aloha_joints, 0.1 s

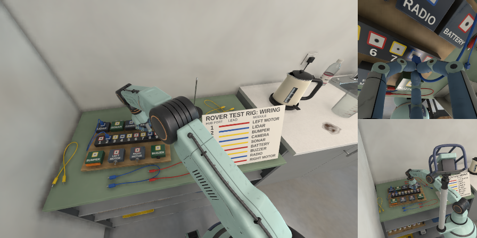R joints -29 57 52 -13 75 127, 565 276 940, -5 -22 -97, -5 -97 22, 4, tips 0 -12 139, 9 3 133, -9 2 134. Torso joints 302. Base. Camera 49 195 1554, 67 -12 -73, -18 -98 0
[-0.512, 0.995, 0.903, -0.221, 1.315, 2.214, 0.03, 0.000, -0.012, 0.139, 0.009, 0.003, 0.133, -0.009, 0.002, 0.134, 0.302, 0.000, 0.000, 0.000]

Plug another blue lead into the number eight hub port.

[-0.512, 1.004, 0.900, -0.221, 1.310, 2.215, 0.00, 0.000, -0.009, 0.137, 0.001, 0.000, 0.127, -0.001, 0.000, 0.128, 0.302, 0.000, 0.000, 0.000]
